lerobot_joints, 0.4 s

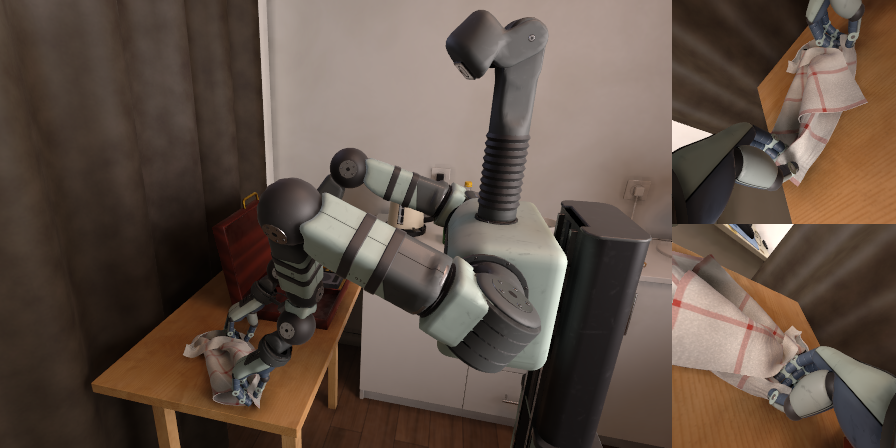R joints 115 -2 11 89 -6 10 -23, 588 -75 12, 3 1 -100, 88 47 3, 10, tips 13 31 102, 17 53 104, 3 54 104, -11 52 102. L joints 120 3 34 117 44 27 24, 474 103 24, -2 -1 -100, -99 -15 2, 0, tips 13 -36 103, 18 -48 105, 4 -47 104, -11 -43 102. Torso joints 720. Base. Camera 147 720 637, 24 -91 -34, -97 -25 1
{"right_j1.pos": 115.1, "right_j2.pos": -2.3, "right_j3.pos": 10.7, "right_j4.pos": 88.8, "right_j5.pos": -6.0, "right_j6.pos": 9.7, "right_j7.pos": -23.4, "right_grip.pos": 12, "right_thumb_x.pos": 13.4, "right_thumb_y.pos": 31.3, "right_thumb_z.pos": 101.9, "right_index_x.pos": 17.4, "right_index_y.pos": 52.9, "right_index_z.pos": 104.0, "right_middle_x.pos": 3.1, "right_middle_y.pos": 54.2, "right_middle_z.pos": 104.1, "right_ring_x.pos": -10.6, "right_ring_y.pos": 52.2, "right_ring_z.pos": 101.9, "left_j1.pos": 119.7, "left_j2.pos": 2.5, "left_j3.pos": 34.3, "left_j4.pos": 116.9, "left_j5.pos": 44.2, "left_j6.pos": 26.7, "left_j7.pos": 23.6, "left_grip.pos": 0, "left_thumb_x.pos": 13.4, "left_thumb_y.pos": -35.9, "left_thumb_z.pos": 102.5, "left_index_x.pos": 18.0, "left_index_y.pos": -48.0, "left_index_z.pos": 104.8, "left_middle_x.pos": 3.8, "left_middle_y.pos": -46.9, "left_middle_z.pos": 104.3, "left_ring_x.pos": -10.6, "left_ring_y.pos": -43.3, "left_ring_z.pos": 102.2, "t1.pos": 720.1, "forward.pos": 0.0, "left.pos": 0.0, "turn_left.pos": 0.0}

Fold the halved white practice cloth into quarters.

{"right_j1.pos": 114.7, "right_j2.pos": -2.3, "right_j3.pos": 10.5, "right_j4.pos": 88.6, "right_j5.pos": -5.9, "right_j6.pos": 9.3, "right_j7.pos": -23.4, "right_grip.pos": 0, "right_thumb_x.pos": 13.4, "right_thumb_y.pos": 35.2, "right_thumb_z.pos": 101.3, "right_index_x.pos": 17.4, "right_index_y.pos": 47.9, "right_index_z.pos": 103.4, "right_middle_x.pos": 3.2, "right_middle_y.pos": 49.6, "right_middle_z.pos": 104.0, "right_ring_x.pos": -10.6, "right_ring_y.pos": 48.6, "right_ring_z.pos": 101.9, "left_j1.pos": 119.7, "left_j2.pos": 2.5, "left_j3.pos": 34.3, "left_j4.pos": 116.9, "left_j5.pos": 44.2, "left_j6.pos": 26.6, "left_j7.pos": 23.6, "left_grip.pos": 0, "left_thumb_x.pos": 13.5, "left_thumb_y.pos": -41.6, "left_thumb_z.pos": 100.5, "left_index_x.pos": 17.3, "left_index_y.pos": -43.5, "left_index_z.pos": 103.5, "left_middle_x.pos": 3.8, "left_middle_y.pos": -45.5, "left_middle_z.pos": 103.7, "left_ring_x.pos": -10.6, "left_ring_y.pos": -43.2, "left_ring_z.pos": 102.2, "t1.pos": 719.9, "forward.pos": -0.1, "left.pos": 0.0, "turn_left.pos": 0.0}
